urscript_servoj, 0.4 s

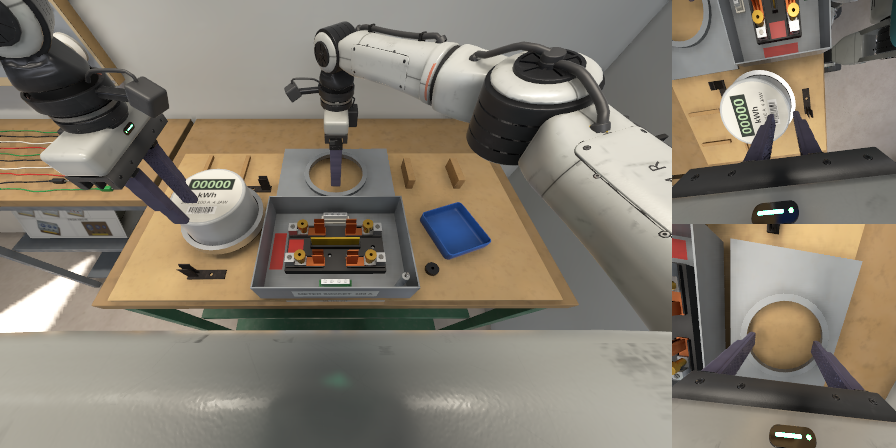R joints 91 -6 -102 37 101 -83 -47, 590 0 58, 0 1 -100, 100 0 0, 105. L joints 108 63 -95 122 102 -95 -32, 374 264 164, 1 0 -100, -100 1 -1, 34. Torso joints 339. Base. Head 0 57. Camera 139 0 474, 54 0 -84, 0 -100 0
servoj([1.5941, -0.1080, -1.7888, 0.6440, 1.7670, -1.4544, -0.8289]) # right
rq_move(46) # right
servoj([1.8804, 1.0996, -1.6508, 2.1226, 1.7868, -1.6637, -0.5507]) # left
rq_move(188) # left
set_torso([0.339])
set_base([0.000, 0.000, 0.0000])
set_head([-0.0015, 1.0016])

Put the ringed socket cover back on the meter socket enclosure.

servoj([1.5448, -0.1330, -1.7964, 0.5943, 1.7402, -1.4276, -0.8478]) # right
set_base([0.000, 0.000, -0.0001])
set_head([-0.0017, 0.9997])
